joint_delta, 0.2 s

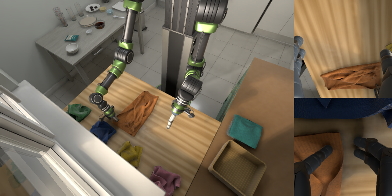R joints -4 27 56 40 -83 88, 620 -115 821, 0 0 -100, 1 -100 0, 36, tips 0 -27 146, 12 26 146, -12 26 146. L joints 16 -1 132 16 -94 154, 460 306 1041, 3 8 -100, 96 -27 0, 126, tips 0 76 145, 12 -74 147, -12 -74 146. Torso joints 698. Base. Camera 820 407 1833, -40 -35 -85, -57 82 -7

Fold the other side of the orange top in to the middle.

R500501495500504497499t500501500i500499500m500499500 Lt500500500i500500500m500500500 B500500500
